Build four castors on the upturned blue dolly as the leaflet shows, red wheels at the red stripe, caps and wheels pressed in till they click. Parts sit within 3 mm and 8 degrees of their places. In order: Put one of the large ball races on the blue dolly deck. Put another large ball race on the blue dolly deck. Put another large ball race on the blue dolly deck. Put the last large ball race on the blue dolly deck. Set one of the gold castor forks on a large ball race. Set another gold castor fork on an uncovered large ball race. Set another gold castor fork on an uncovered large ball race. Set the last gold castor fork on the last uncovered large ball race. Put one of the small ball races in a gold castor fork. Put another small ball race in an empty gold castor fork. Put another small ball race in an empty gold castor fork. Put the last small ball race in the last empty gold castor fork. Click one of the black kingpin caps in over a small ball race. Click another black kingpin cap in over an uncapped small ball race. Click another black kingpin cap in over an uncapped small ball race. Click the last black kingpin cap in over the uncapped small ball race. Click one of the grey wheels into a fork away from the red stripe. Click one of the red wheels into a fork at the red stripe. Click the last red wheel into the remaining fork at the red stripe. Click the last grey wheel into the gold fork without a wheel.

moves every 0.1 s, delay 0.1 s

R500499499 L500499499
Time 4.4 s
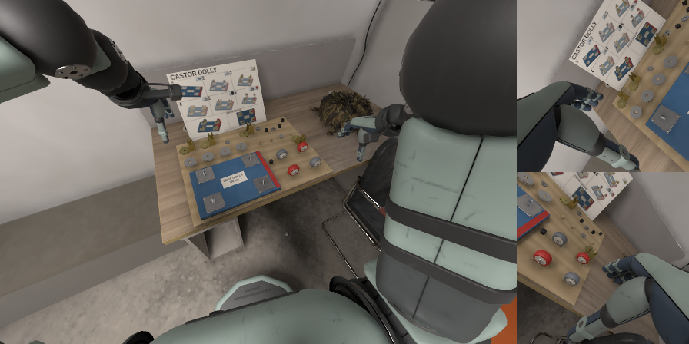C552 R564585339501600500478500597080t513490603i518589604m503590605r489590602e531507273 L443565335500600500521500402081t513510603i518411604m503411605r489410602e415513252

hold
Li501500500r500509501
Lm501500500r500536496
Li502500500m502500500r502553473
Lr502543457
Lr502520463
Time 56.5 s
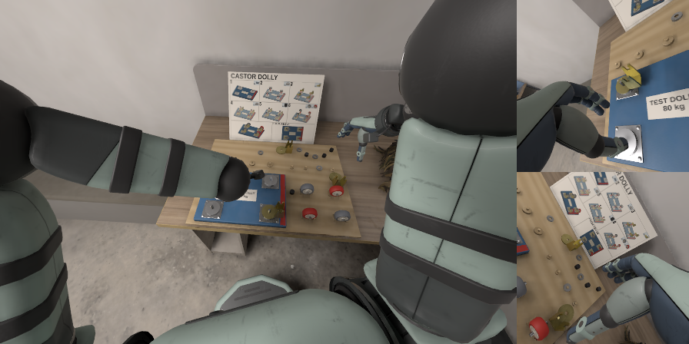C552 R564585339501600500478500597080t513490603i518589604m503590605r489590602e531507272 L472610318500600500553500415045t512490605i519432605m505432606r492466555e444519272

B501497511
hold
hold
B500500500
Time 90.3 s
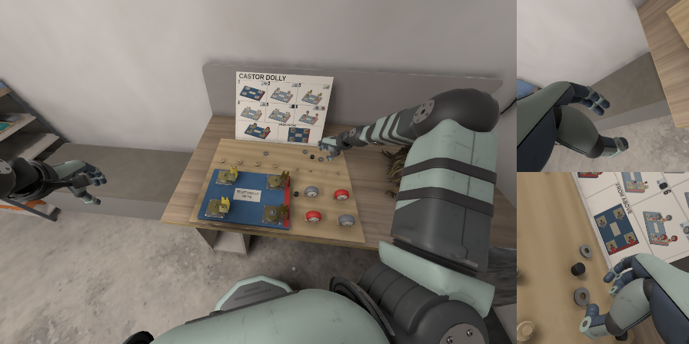C552 R571637380501600501462499592022t513515591i514564592m505536562r492534555e576542306 L405585301500600501538501408045t512490605i519432605m505432606r492466555e383534221

R499505499t500502500i500498500
R499512500t500502499i500497499
R500516500t500501500i500499500
R500516499t500502500i500498500
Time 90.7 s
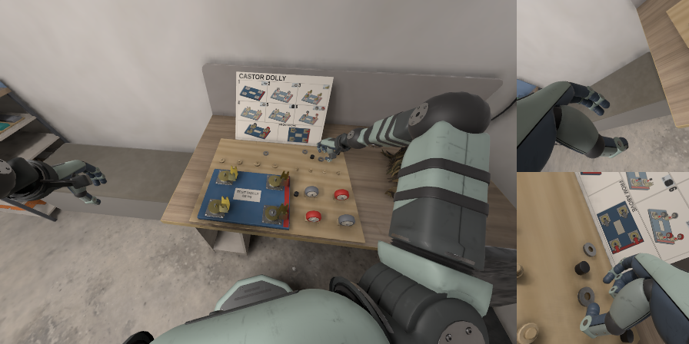C552 R571641380501600501462499592020t513516590i514562591m505536562r492534555e576543307 L405585301500600501538501408045t512490605i519432605m505432606r492466555e383534221

R500515499t501504499i501496499m500500498r500500498
R500512499t501502500i501497500m500501500r500500501
R500506499t501504500i501495500r500500501
Ri500496501m500500501r500500501
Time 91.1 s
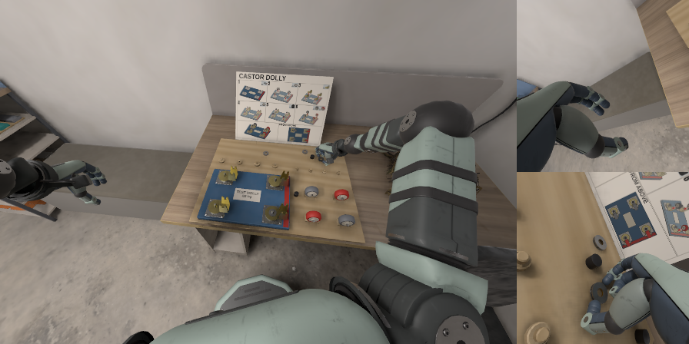C552 R571647380500600501462499592015t514519590i515558591m505537562r492534555e576548309 L405585301500600501538501408045t512490605i519432605m505432606r492466555e383534221

Ri500496501
R501501498500500500500i500496500
Rt500500499i500498499
Rt500503499i501496499m500500498r500500498
Rt500504498i501495498m500500497
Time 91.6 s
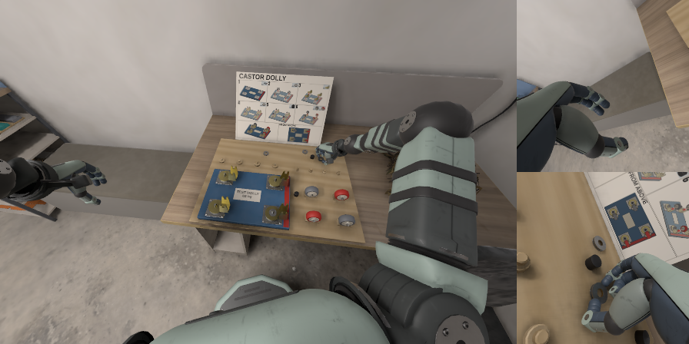C552 R571647380500600501462499592012t514521590i514556591m505536562r492534556e576548309 L405585301500600501538501408045t512490605i519432605m505432606r492466555e383534221

Rt500504499r500500497
Rt500505499i501494498m500500497
Rr500500498
R500497498m500500497r500500498
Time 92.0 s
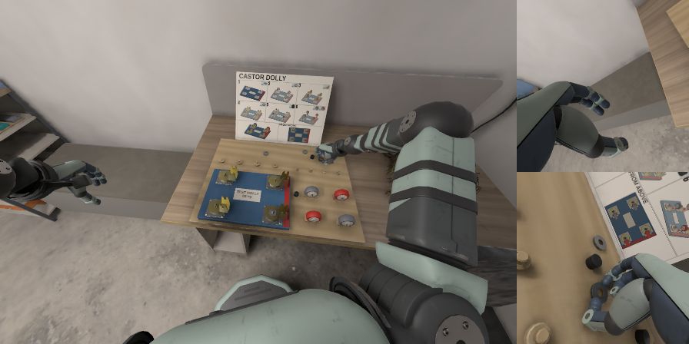C552 R571647380500600501462499592011t514522590i515556591m505537559r492534552e576548309 L405585301500600501538501408045t512490605i519432605m505432606r492466555e383534221

R500493498r500500498
R498487498500499500500
R495483496500498500500m500500498r500500498
R483480489500494500500
